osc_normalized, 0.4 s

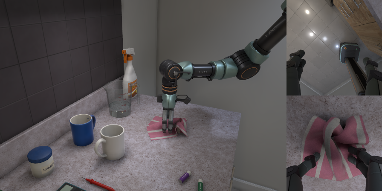R 460 -423 17, 0 0 -100, 46 89 1, 62, tips 0 -41 146, 12 38 146, -12 39 146. L 411 362 303, 0 0 -100, 0 -100 0, 126, tips 0 75 145, 12 -74 147, -12 -74 147. Camera 814 288 495, -30 -86 -40, -94 33 0

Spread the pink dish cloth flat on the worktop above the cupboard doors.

[0.014, -0.005, -0.006, 0.000, 0.000, 0.000, -0.89, 0.000, -0.198, -0.016, 0.000, 0.206, -0.013, 0.000, 0.204, -0.013, 0.000, 0.000, 0.000, 0.000, 0.000, 0.000, -1.00, 0.000, 0.000, 0.000, 0.000, 0.000, 0.000, 0.000, 0.000, 0.000]
